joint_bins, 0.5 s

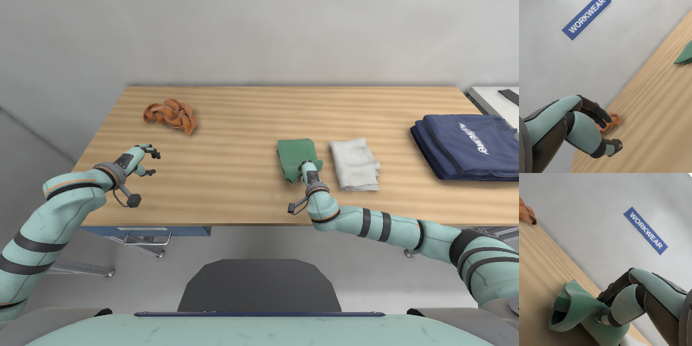R joints 29 46 -67 115 -17 -79 117, 467 -143 874, 64 4 -77, 77 4 64, 4, tips 4 24 105, 18 39 105, 1 43 108. L joints -7 49 1 135 44 -60 43, 419 300 972, 41 -8 -91, -89 15 -42, 30, tips 13 -18 104, 18 -61 105, 4 -61 105. Torso joints 295. Base. Head 0 53. Camera 103 1 1410, 54 0 -84, 0 -100 0

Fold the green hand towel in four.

103 122 115 121 86 123 148 0 128 128 128 128 128 128 128 128 128 128 128 128 128 128 128 128 96 128 128 128 128 128 128 128 128 128 128 128 128 128 128 128
